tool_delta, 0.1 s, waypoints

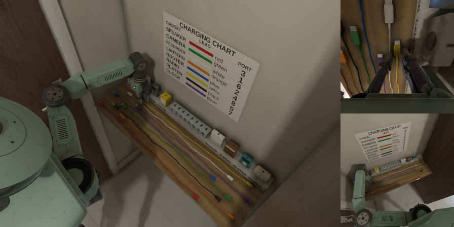R -133 939 832, 0 100 0, 70 0 72, 21. Base. Camera 960, 1 79 62, 100 -1 0

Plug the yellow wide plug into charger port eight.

R500500503500500500492 B500500500
